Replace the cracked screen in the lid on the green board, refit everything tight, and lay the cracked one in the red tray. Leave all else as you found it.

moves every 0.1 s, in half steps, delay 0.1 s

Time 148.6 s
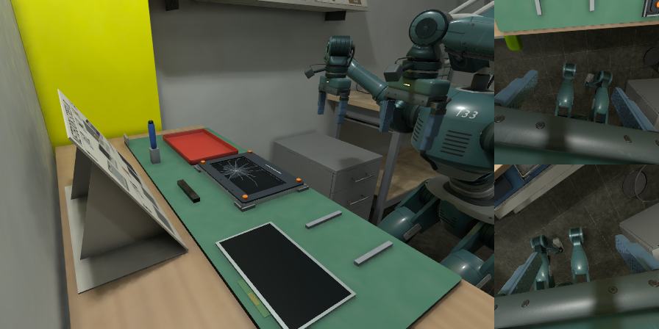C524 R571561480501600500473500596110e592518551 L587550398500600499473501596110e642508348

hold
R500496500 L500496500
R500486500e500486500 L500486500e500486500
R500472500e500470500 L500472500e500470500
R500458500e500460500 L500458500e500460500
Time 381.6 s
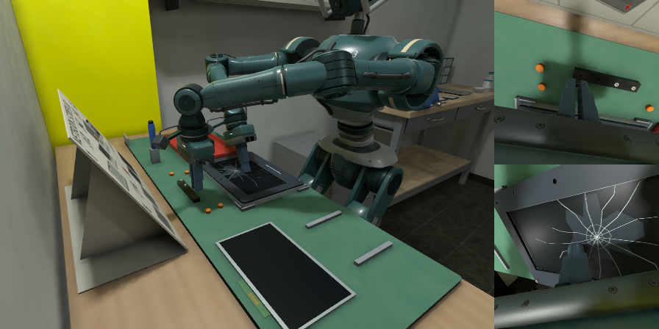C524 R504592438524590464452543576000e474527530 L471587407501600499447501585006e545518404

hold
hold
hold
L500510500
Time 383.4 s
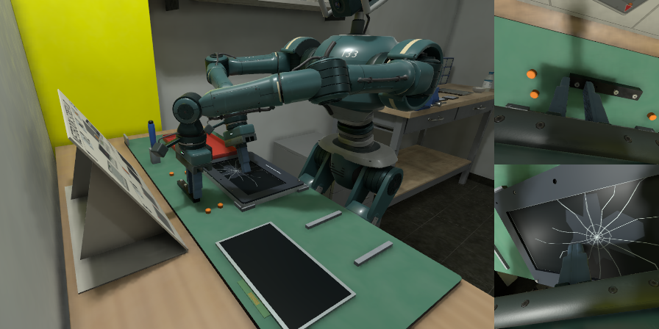C524 R504592438524590464452543576000e474527530 L470592407500600499447501585022e544521405

L498488498
L500474498
L514468504
L532470509
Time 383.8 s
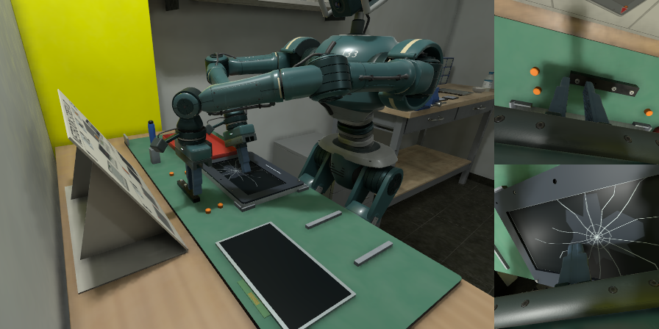C524 R504592438524590464452543576000e474527530 L471588407500600499447501585022e544519405

L559480514e544446442
L581490519
L595496523
L597502523
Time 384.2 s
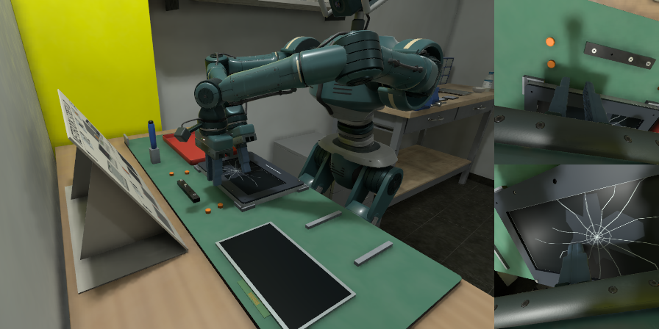C524 R504592438524590464452543576000e474527530 L485584411500600499447501585022e553509393

L597504523
L599506525
L599506525e553476466
L597506525e551474472
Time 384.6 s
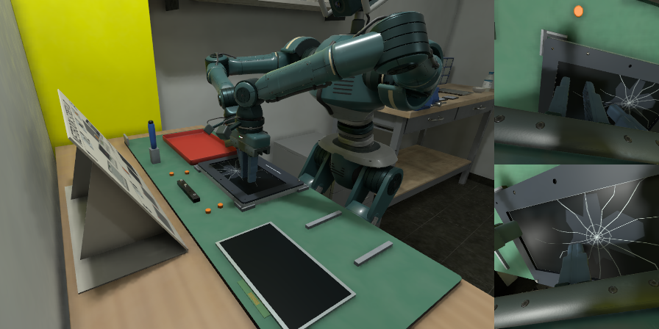C524 R504592438524590464452543576000e474527530 L506585416499600499447501585022e566502383

L597504525e549478476
L595504523e547484478
L585506519e541488481
L573506518e534492485
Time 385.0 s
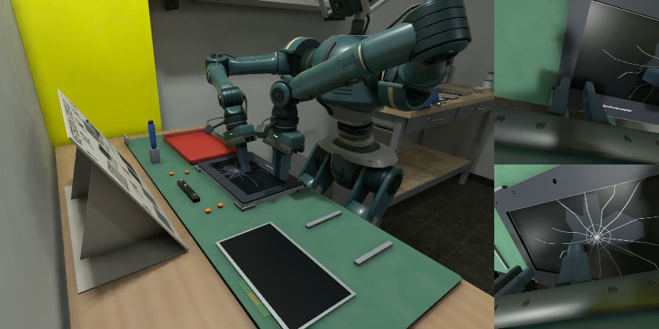C524 R504592438524590464452543576000e474527530 L527586421499600499447500585022e577497377

L555504514e524494489
L538502509e518494493
L520502503
hold
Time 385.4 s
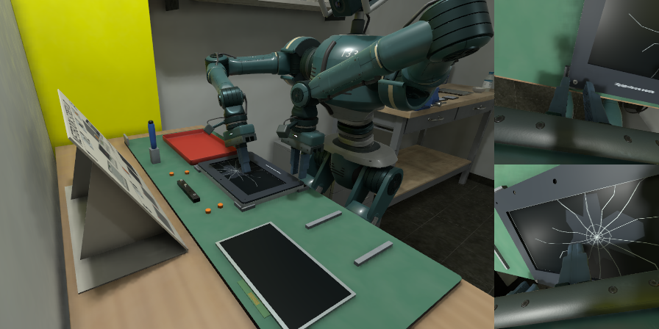C524 R504592438524590464452543576000e474527530 L539586424500600499447500585022e583495375

hold
L498514498
L498526498
L498524500
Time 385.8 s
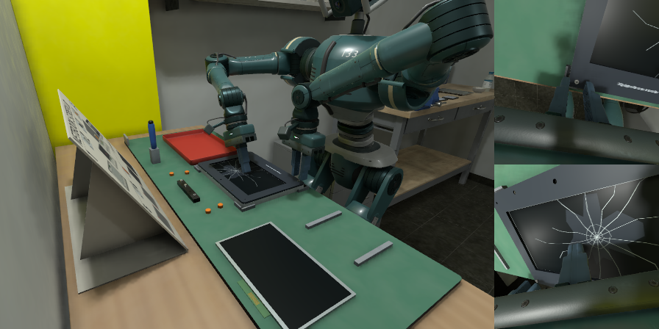C524 R504592438524590464452543576000e474527530 L539588424500600500447500585022e583496375

L498512500
L500506500
hold
hold
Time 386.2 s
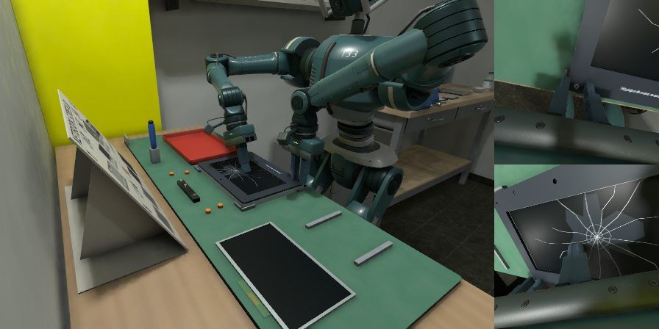C524 R504592438524590464452543576000e474527530 L538591424500600499447500585022e582498375

L498500498500500500478
hold
hold
L500500500
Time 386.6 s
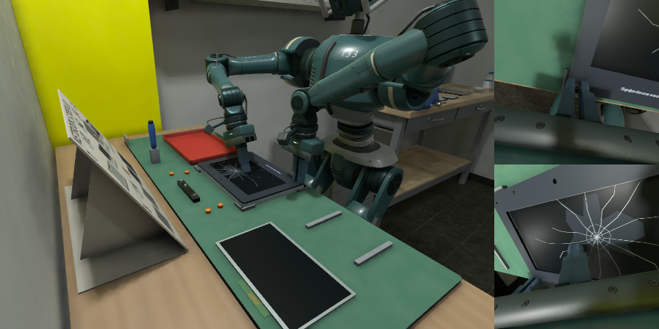C524 R504592438524590464452543576000e474527530 L538591424500600499447501585007e582498375

hold
hold
L500498500
L500492500
L500486500
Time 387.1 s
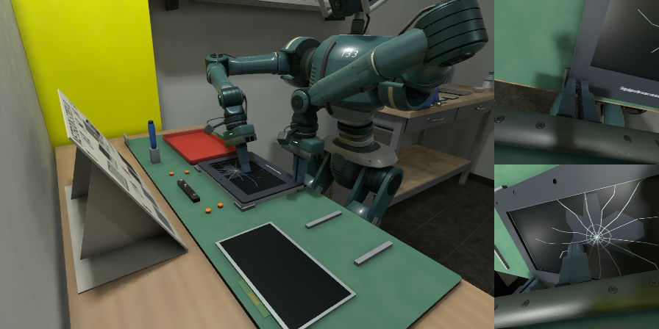C524 R504592438524590464452543576000e474527530 L538590424500600499447501585006e582498375

L500484500
L498488498
L498496498
hold
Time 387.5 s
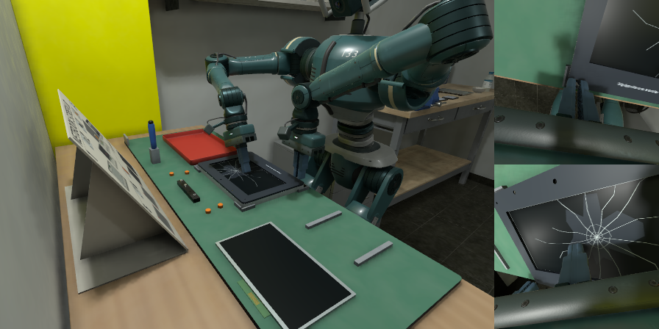C524 R504592438524590464452543576000e474527530 L538587424500600499447501585006e583496375

hold
L478498495
L452496492
L428496488
L412498487e455508522
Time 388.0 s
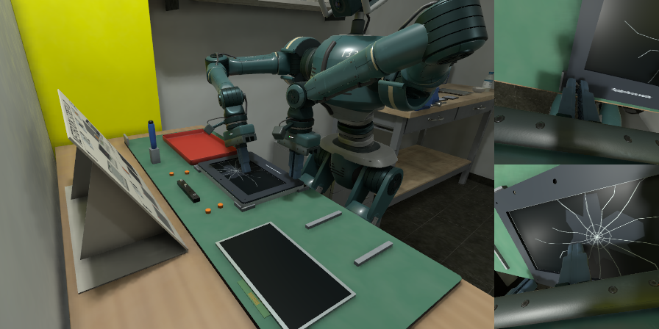C524 R504592438524590464452543576000e475527530 L532587423500600499447501585006e578497377

L403500485e449512526
L397500483e445518530
L397500483e445522532
L397500483e445524536
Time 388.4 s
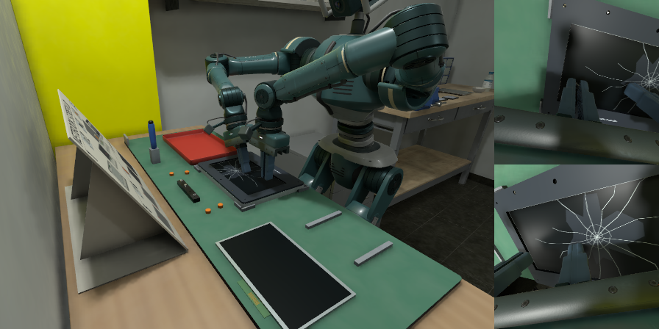C524 R504592438524590464452543576000e474527530 L510586420501600499447501585006e566501383

L397502483e445528540
R502512500 L395502483e442530548
L397502483500500500500
L399500483
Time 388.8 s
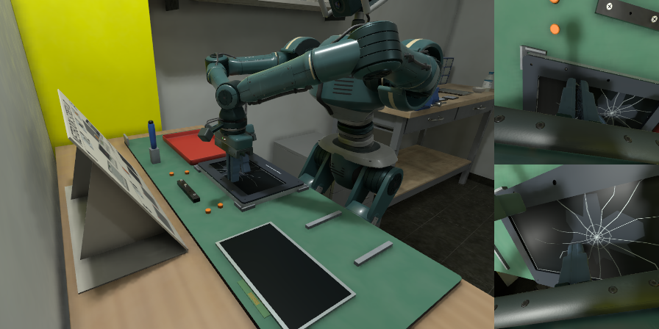C524 R504592438524590464452543576000e474527530 L491587417501600500447501585006e557506390

L407502485
L422504487
L440508490
L460510491
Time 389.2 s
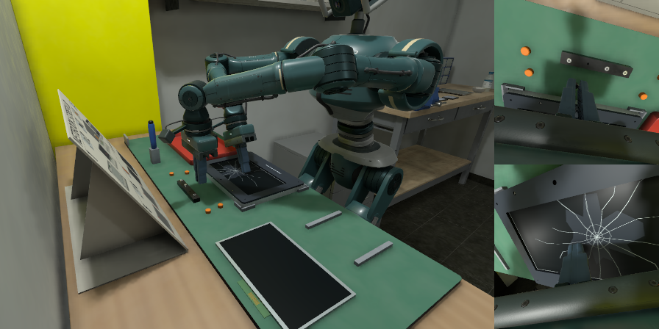C524 R504592438523590464452543576000e474527530 L471587414501600500447500585006e544516405

L478506495
hold
hold
hold
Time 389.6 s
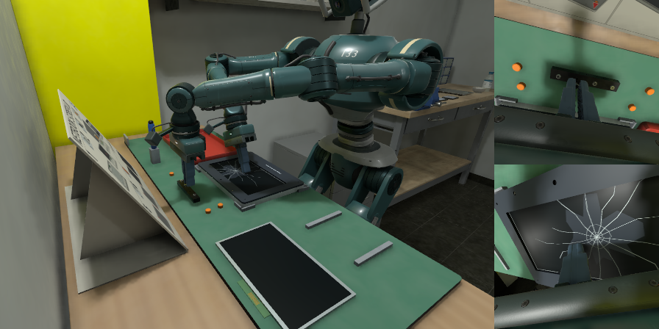C524 R504592438523590464452543576000e474527530 L466588413500600500447501585006e540521413

L498512498
L498524500
L500524500
L500514498
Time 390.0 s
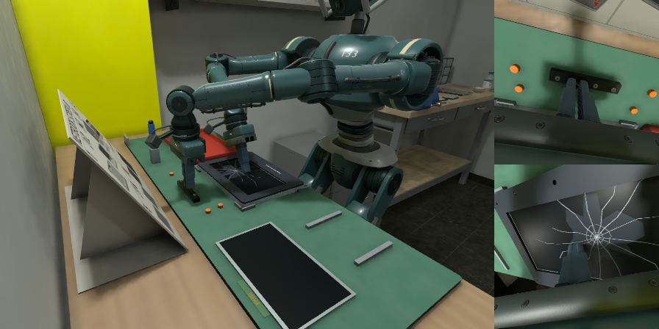C524 R504592438523590464452543576000e474527530 L466590413500600500447501585006e540523414

L500508498
hold
hold
hold
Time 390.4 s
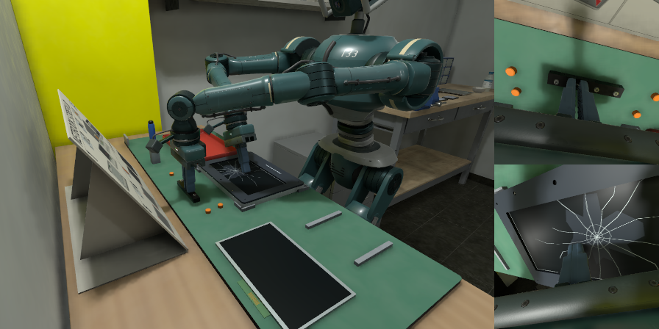C524 R504592438523590464452543576000e474527530 L466592413500600499447501585006e540524414

L500502500
L500504500500500500516
hold
hold
hold
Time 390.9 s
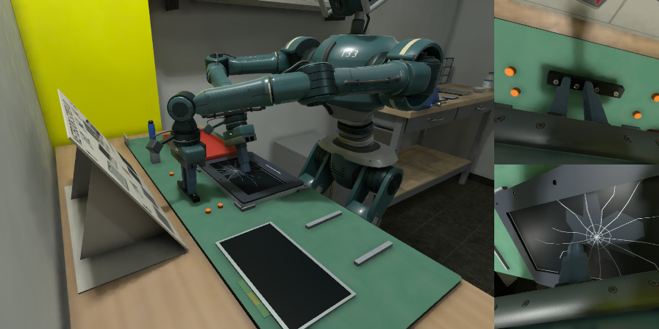C524 R504592438523590464452543576000e474527530 L466592413500600499447501585022e540524414

hold
hold
R502494500 L498486498
R504478500500500498500 L502472498500500500520
R506468494496500496500 L518466499
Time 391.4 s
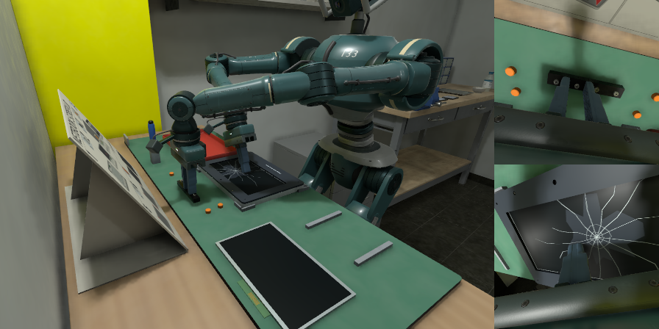C524 R504591438524590464452543576000e474526530 L466590413500600499447501585022e540522413

R506474490492500496500 L538468501
R509480482490500494500 L562478498
R515486475490500492500 L580488497
R517492473490500492500 L596496499e565450422
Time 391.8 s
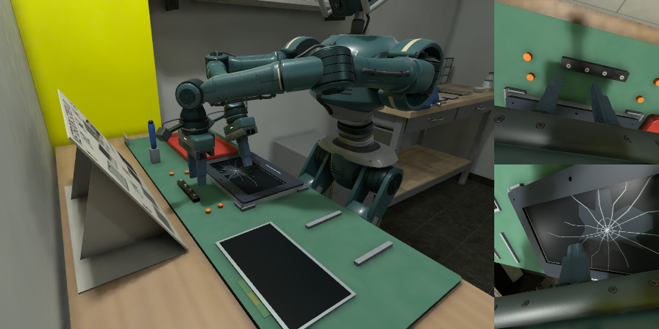C524 R506585435527587459454549574000e474526530 L476585413500600499447501585042e550511397

R517498473490500494500 L606502500
R513504480490500494500 L612504500
R508510488492500494500 L612506498
R504514494 L604506499
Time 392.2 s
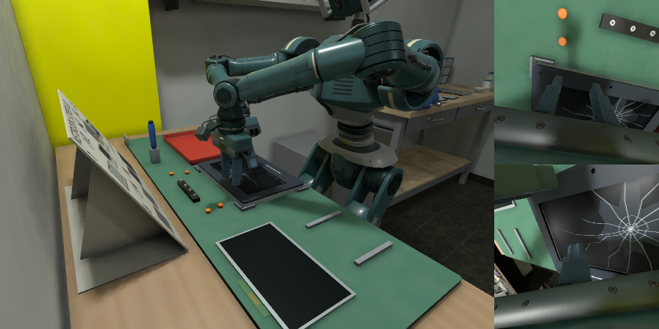C524 R509585430531583454456556570000e475529529 L496585413499600499447500585042e562504386

R502516498498500500500 L594506499e561480464
R500514500498500500500 L576506497e549484474
L556508498
L534506499
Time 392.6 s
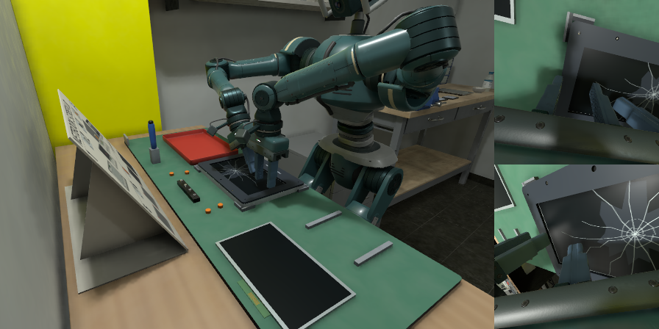C524 R510588430532582452457558569000e475531529 L516586412499600500447500585042e576500377

hold
hold
hold
hold
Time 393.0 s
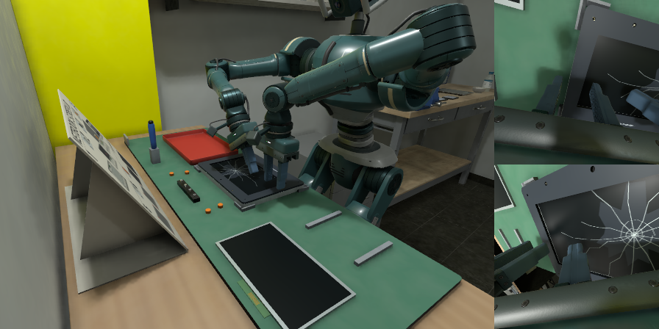C524 R509588430532581451457558569000e475531529 L520586412500600500447500585042e579499376

R500502500 L500504500
R500512500 L500516500
R500522500 L500528500
R500520498 L500526500
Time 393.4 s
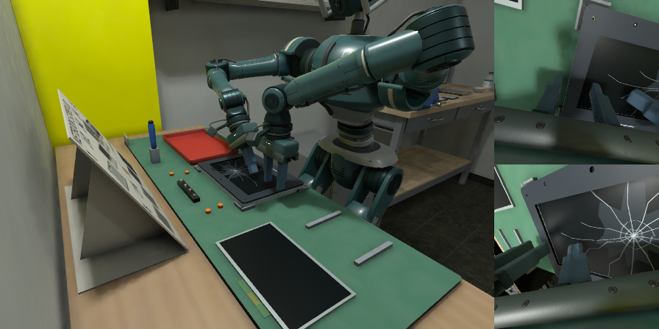C524 R510590430532581451457558569000e475533529 L520589412500600500447501585042e578501376

R502514498 L500518500
R502514498 L500508500
R502518498
R502520500502502500500
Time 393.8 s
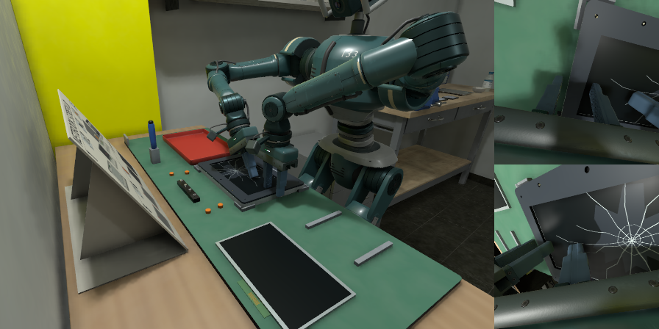C524 R510591429532581451457559569000e475533529 L520592413500600500447500585042e577502376

L500502498500500500460
L500502498500500500460
L498500498500500500462
hold
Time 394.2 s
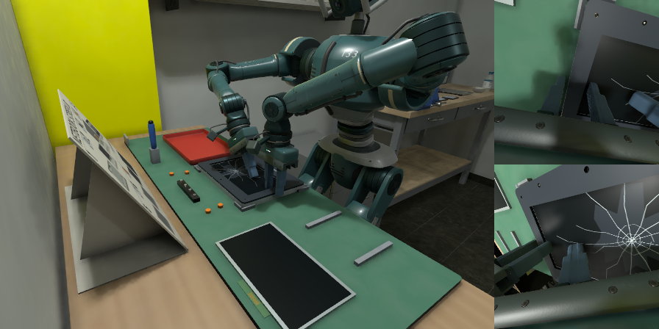C524 R509591429532581451457559569000e475533529 L520592412500600499447501585029e577502376

hold
hold
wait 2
L498494498
L498488498
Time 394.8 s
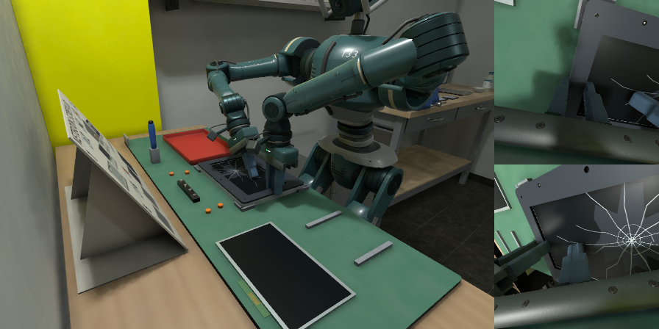C524 R509591429532581451457559569000e475533529 L520592412500600499447501585023e577502376

L498486498
L500490500
L500494500
L500498498502500500500
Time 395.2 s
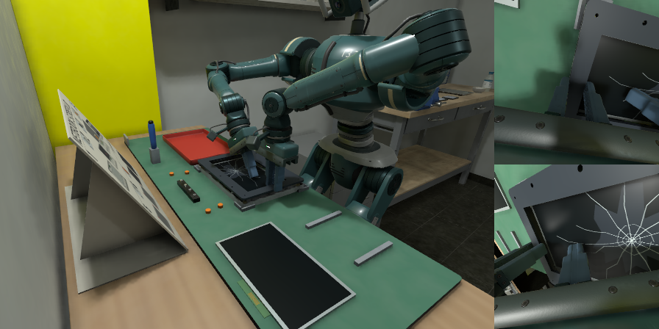C524 R509591429532581450457559569000e475533529 L520589412500600499447501585023e577501376

hold
hold
R502498500e500488492
R502476498 L498498500
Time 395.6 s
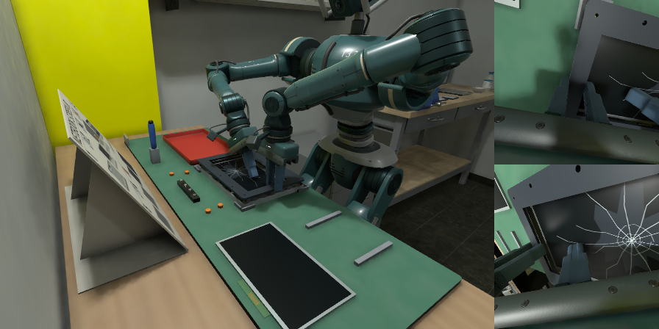C524 R510591430532581451457558569000e475532529 L520589412500600500447500585023e578501376

R502444498 L500488500
R502430504502500500540 L502476500
R505452524514498504540 L512470488
R509482542528496505540 L523472471
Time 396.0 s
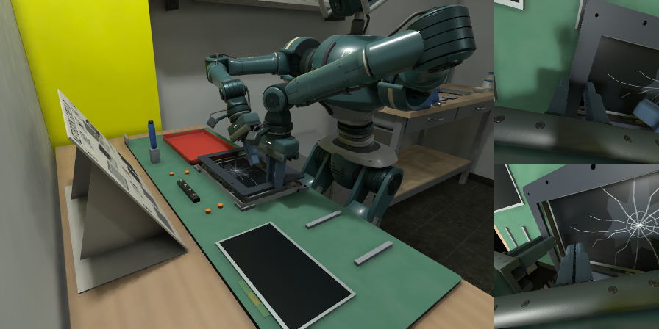C524 R510580430532582453457557570006e475527529 L521586412500600500447500585023e579500375

R512496552534496505533 L540480451e561490478
R512496556536496505500 L556490434
R512496558536494505500 L563500424e593528465
R512496558536494507500 L565506420
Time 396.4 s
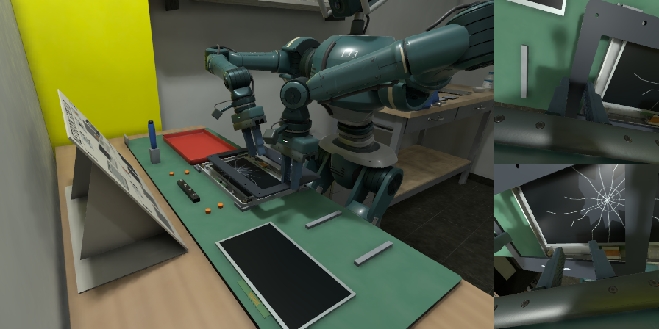C524 R512579442529593476452536580042e475520527 L530582400500600500447500585023e592498371

R512496556538496507500 L567508420e599540477
R512494556538496507500 L567506420e600542485
R510494552534496505500 L567506420
R507494544528496503500 L567508420500500500500
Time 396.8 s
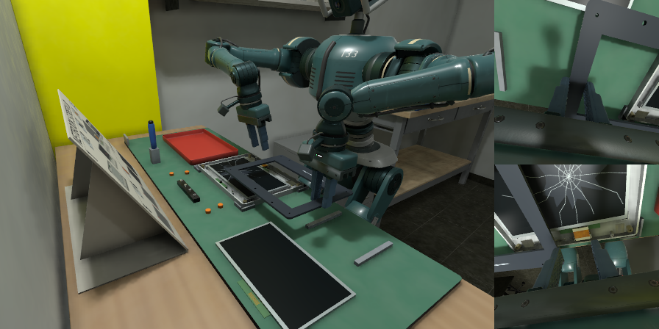C524 R515578454525597503448510585043e476514523 L545583382500600500447500585023e614507366

R505496528518498501500 L565508420
L565506418
L565508420
L563510422
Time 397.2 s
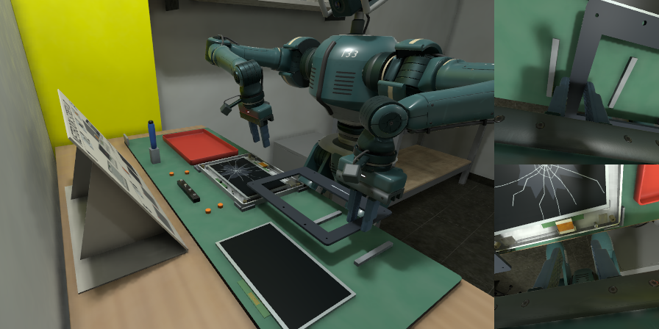C524 R516577459523596514447501585043e476512521 L561585362500600500447500585023e636516368

L556518432
L546526442
L531530463
L515530481
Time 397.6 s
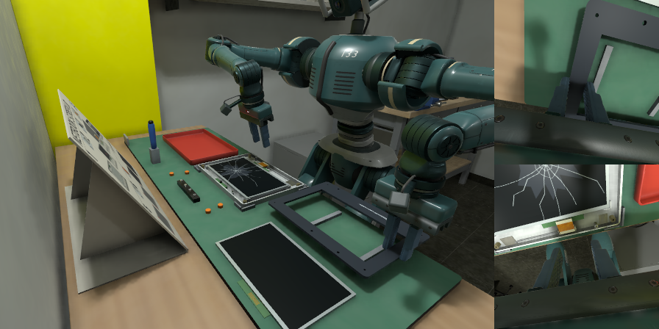C524 R516577458523596514447501585043e476512521 L571589350501600500447501585023e642519370

L506524494
L500516498
L498512500
L500512500
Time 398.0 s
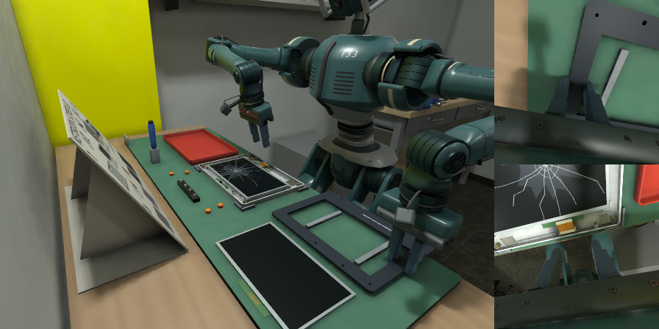C524 R516577458523596514447501585043e476512521 L572594349501600499447501585023e642520370

hold
hold
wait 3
L500500502
hold
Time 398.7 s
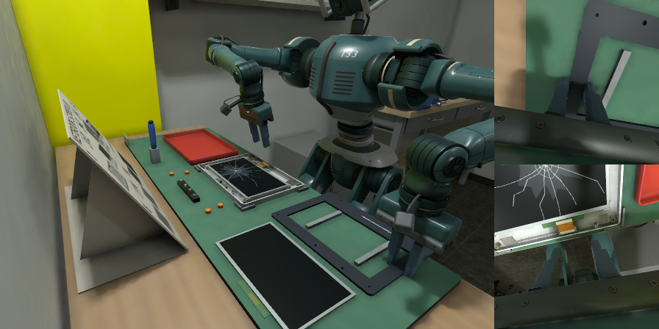C524 R516577458523596514447501585043e476512521 L572595349500600500447500585023e642520370

hold
hold
L500500500500500500519
hold
hold
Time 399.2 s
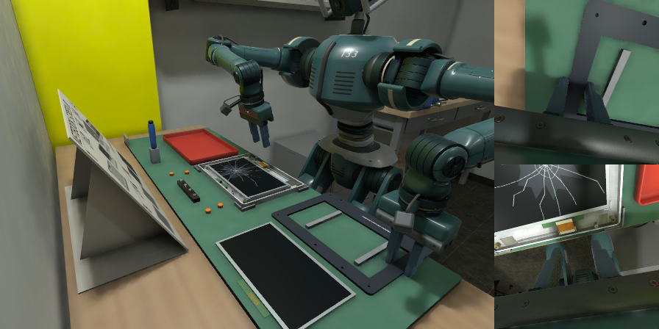C524 R516577458523596514447501585043e476512521 L572595349500600500447500585035e642520370

hold
hold
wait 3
L500482500
L498464502500500500460
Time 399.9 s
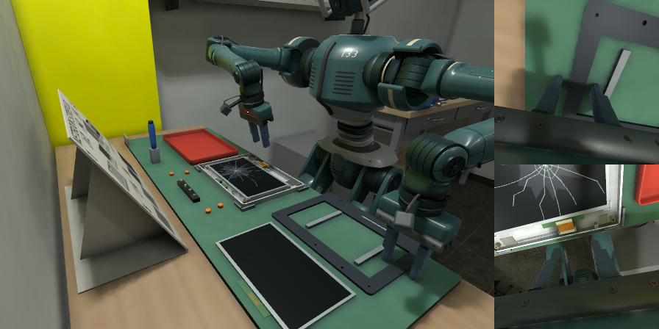C524 R516577458523596514447501585043e476512521 L572595349500600500447501585042e642520370

L492456512502500502460
L485456527508500504460
L468462553512500508500
L453472578514500510500
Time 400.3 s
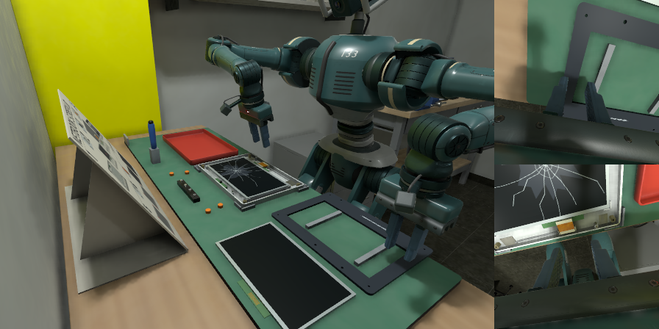C524 R516577458523596514447501585043e476512521 L570585353498600503447496585018e643519371

L445484592516500509500
L441494596518500511500
L439498598518500511500e466482489
L441498598518500511500
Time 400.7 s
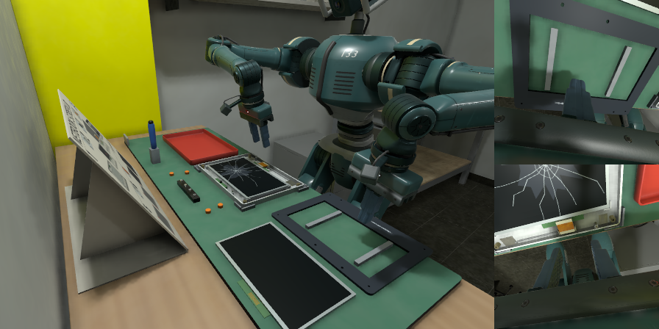C524 R516577458523596514447501585043e476512521 L557582373490598515448482583000e637517368

R500500500 L439498598518500511500
L439498598518500511500
L439498598518500511500
L441498598518500511500
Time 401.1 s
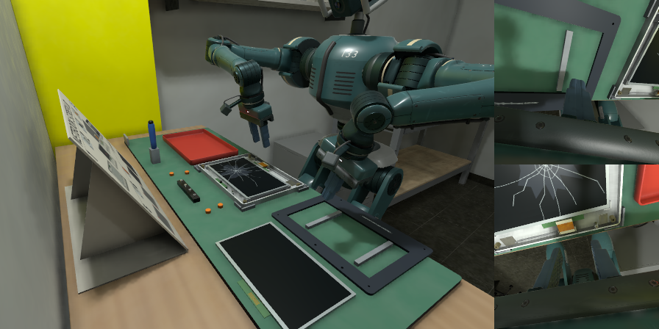C524 R516577458523596514447501585043e476512521 L546582392483595527449469580000e629515366

L439496596518500513500e436490494
R502504498 L439496596518500513500e434490496
R504522490 L439498598518500511500e428496498
R505540482 L441500596518500511500e426502502
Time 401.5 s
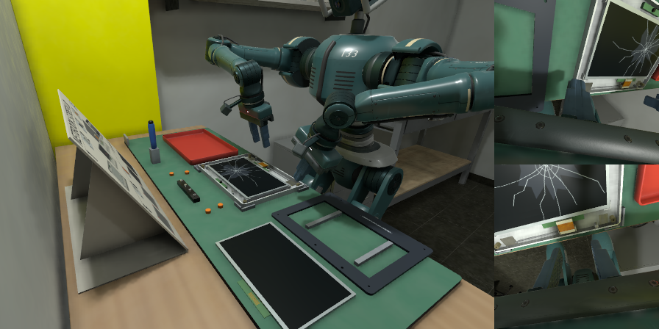C524 R516578458523596514447501585043e477513520 L532582416475588541453452574000e610513365

R507546480 L445504586516500511500
R506540486e505514478 L454510572514500510500
R504522492 L468518549510500508500
L479524529506500506500
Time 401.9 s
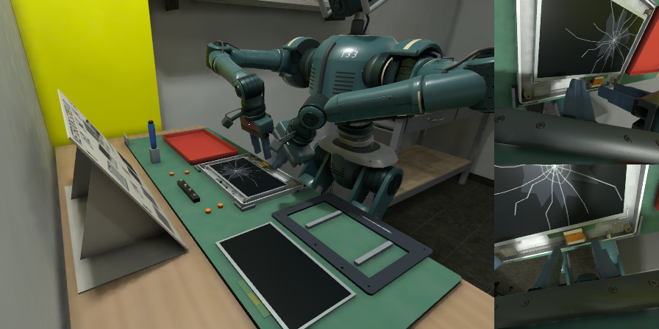C524 R517587455524596514447500585043e478517516 L521583434470581550457441568000e597515366

L490522512504498504500
L496518502
L500512498
hold
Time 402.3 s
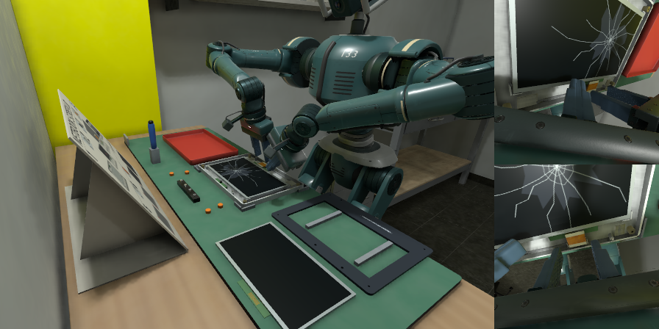C524 R517587454523596514447501585043e478517516 L519587437468579552458439567000e595517366

L500500500
hold
hold
R500510500 L500510500
R498518500 L500520500
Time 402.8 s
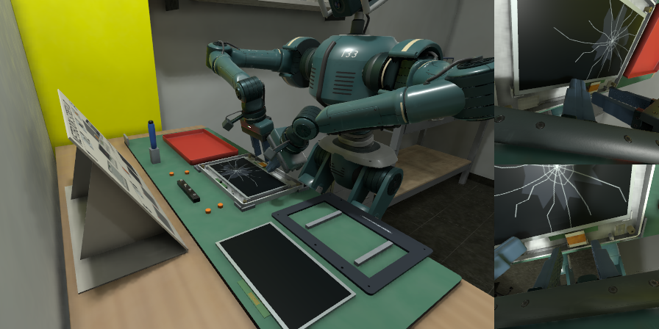C524 R517587454523596514447501585043e478517516 L519588437467579552458438567000e595517366

R498522500 L500524502
R500520502500498500500 L498520502
R502518502
R500516500 L498512500
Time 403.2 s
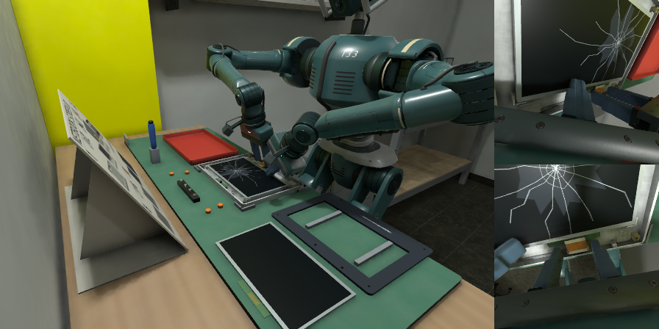C524 R517591455523596514446501584043e477519515 L519591437467578552458438567000e594519366

hold
hold
R498500500500500500460
R498500500500500500460
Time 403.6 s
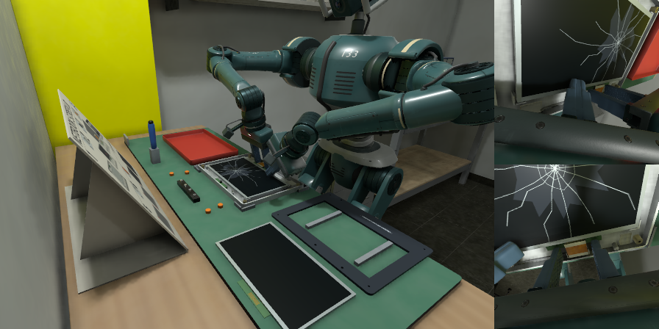C524 R517593455523596514446501584043e478520515 L519591437467578553458438566000e594519366

R498500500500500500460
R500500500500500500466
hold
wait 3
R498494500
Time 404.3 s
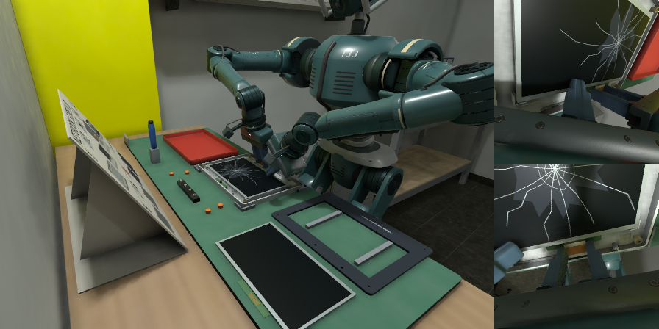C524 R517593455523596514446501584028e478520515 L519591437467578553458438566000e594519366

R498488500
R498486498
R498488498
hold
